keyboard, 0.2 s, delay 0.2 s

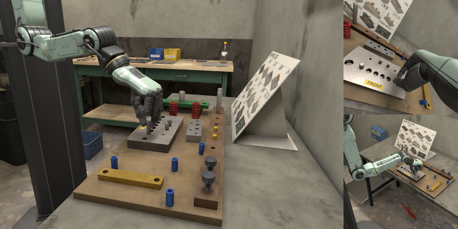R -66 237 618, 5 100 -2, 92 -5 -39, 0, tips 19 43 148, 23 68 149, 8 54 76, -13 51 67. Base. Camera 321, 0 33 94, 100 -2 0

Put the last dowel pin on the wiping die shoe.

> f2
